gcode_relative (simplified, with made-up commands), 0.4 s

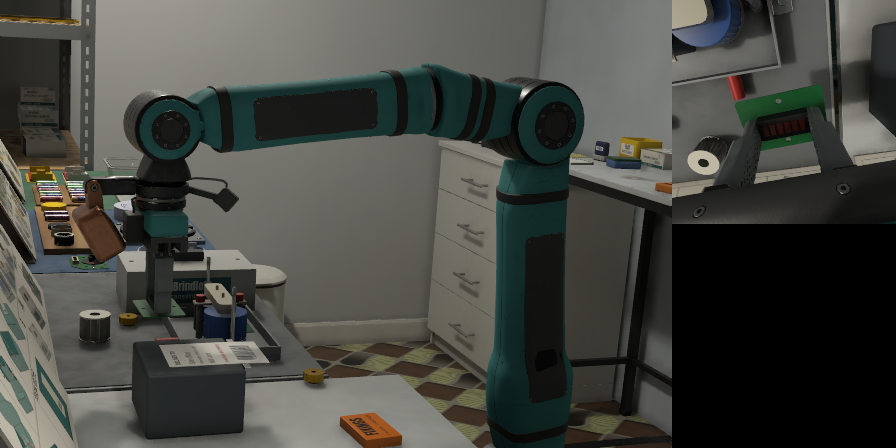R 640 114 93, 0 -1 -100, -17 99 0, 43. Base. Camera 708 1407 465, -22 -95 -20, -98 21 6

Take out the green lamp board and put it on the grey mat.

G91 G1 X0.7 Y1.2 Z-49.2 A0.0 B-0.1 C-0.6 S32.6
